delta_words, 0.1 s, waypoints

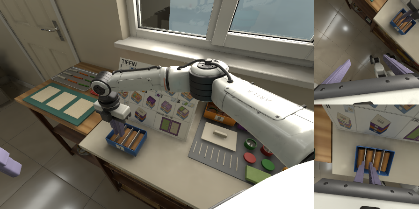R -164 513 356, 0 100 0, 91 0 -42, 16. L -348 285 83, 0 100 0, 91 0 41, 128. Base. Head -24 44. Camera 580, 0 69 72, 100 0 0

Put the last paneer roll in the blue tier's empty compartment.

R left 10 away 15 tipaway 0 close 16 L right 0 B500500500 E501500
